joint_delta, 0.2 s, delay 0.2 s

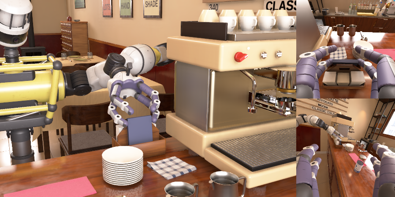R joints 45 28 5 122 -84 79 -114, 634 -213 270, 34 94 -7, 92 -32 23, 202, tips 29 -117 235, 29 116 235, -29 116 235, -29 -116 235. L joints 138 65 -121 128 -129 62 -12, 790 432 169, 90 2 -44, 3 -100 2, 66, tips 29 47 234, 29 -45 234, -29 -62 234, -29 60 234. Torso joints 435. Camera 1901 7 539, -90 37 -25, 38 92 0

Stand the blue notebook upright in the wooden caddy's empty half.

Ri500500500m500500500r500500500 L504500504499509502494563t500533501i500465501m500481500r500521500
